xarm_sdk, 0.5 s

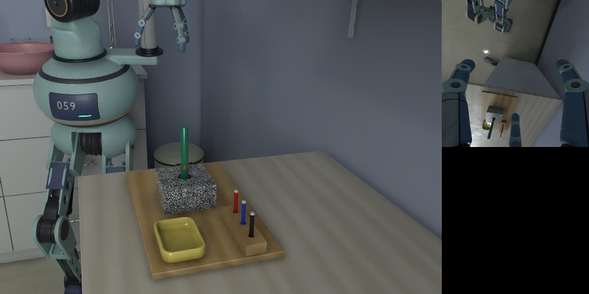R 165 300 258, 0 0 -100, 0 100 0, 142, tips 0 -82 147, 71 41 147, -71 41 147. Base. Camera 1342 436 446, -93 1 -38, 0 100 2
arm.set_servo_cartesian([165.0, 300.0, 258.3, 179.8, 0.2, 180.0])
arm.set_gripper_position(850)
arm.move_thumb(0.0, -81.8, 146.7)
arm.move_index(70.7, 40.7, 146.7)
arm.move_middle(-70.7, 40.8, 146.8)
base.move(0.0, 0.0, 0.0)

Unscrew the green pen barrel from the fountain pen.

arm.set_servo_cartesian([167.6, 302.3, 257.1, 180.0, 0.0, 180.0])
base.move(75.0, 62.4, -6.5)
